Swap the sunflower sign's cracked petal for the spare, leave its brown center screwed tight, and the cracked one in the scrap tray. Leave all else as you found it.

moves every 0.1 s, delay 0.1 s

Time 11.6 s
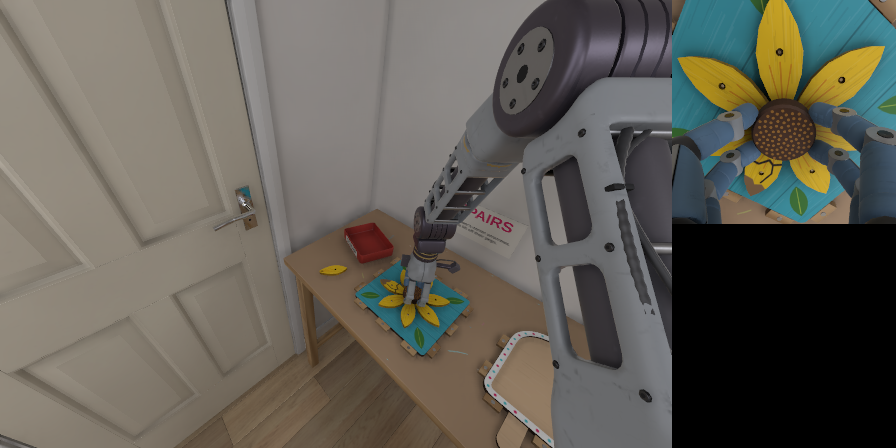C537 R554647366500600500478500402042t519471646i518529646m482529646r482471646e552505315 E515537

R500500500500513500500t500495500i500505500m500504500r500495500
R500500500500526500500t499493500i500507500m500506500r500494500
R500500500500541500500t499495500
R500500500500553500500i500503500m500503500r500498500
R500500500500558500500
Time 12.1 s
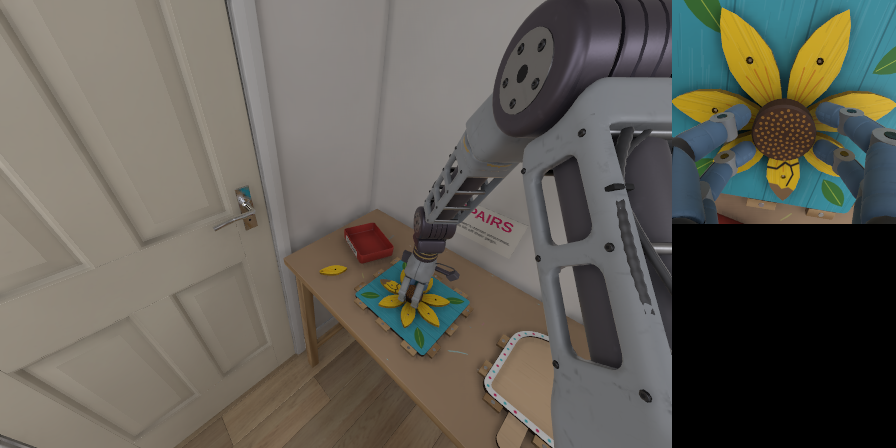C537 R554647366500600500435500424054t518465646i518535646m482535646r482465647e552505315 E515537

R500500500500559500500
R500500500500560500500
R500500500500560500500
R500500500500560500500
R500500500500559500500
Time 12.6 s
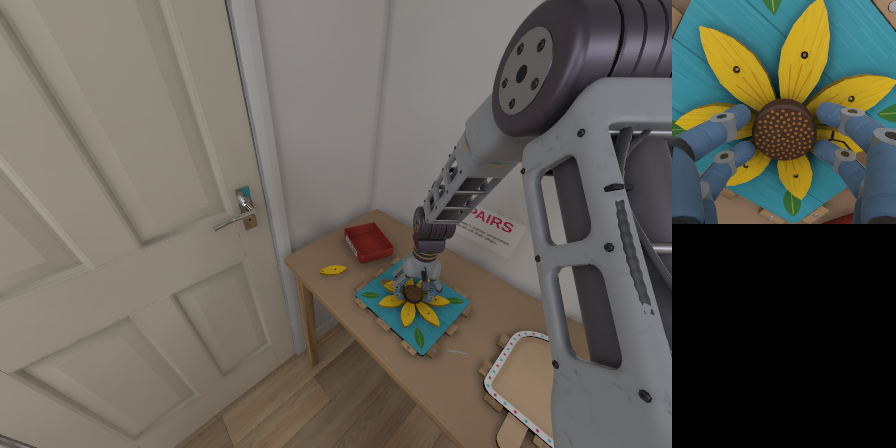C537 R554647366500600500403500525055t518465646i518535646m482535646r482465647e552505315 E515537

R500500500500559500500
R500500500501560500500
R500500500501560500500
R500500500500559501500
R500500500500559501500
